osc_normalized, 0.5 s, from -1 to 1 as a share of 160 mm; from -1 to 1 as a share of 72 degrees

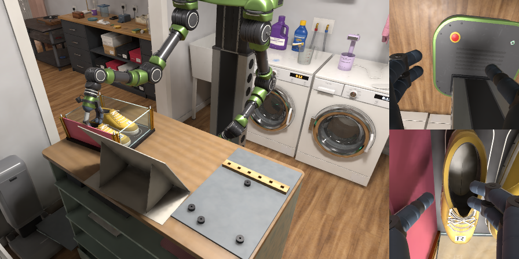R 770 -250 973, 0 -1 -100, -96 -27 0, 46, tips 0 -36 146, 12 29 147, -12 25 147. L 184 141 587, 0 0 -100, 0 -100 0, 83, tips 0 51 145, 12 -49 147, -12 -50 146. Base. Camera 1472 860 1748, -67 -49 -55, -59 81 0

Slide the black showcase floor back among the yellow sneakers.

[0.007, -0.001, 0.239, 0.000, 0.000, 0.000, 0.21, 0.000, 0.042, -0.003, 0.000, 0.000, 0.000, 0.000, -0.001, 0.000, 0.003, 0.000, -0.001, 0.000, 0.000, 0.000, -0.33, 0.000, 0.000, 0.000, 0.000, 0.000, 0.000, 0.000, 0.000, 0.000, 0.000, 0.000, 0.000]
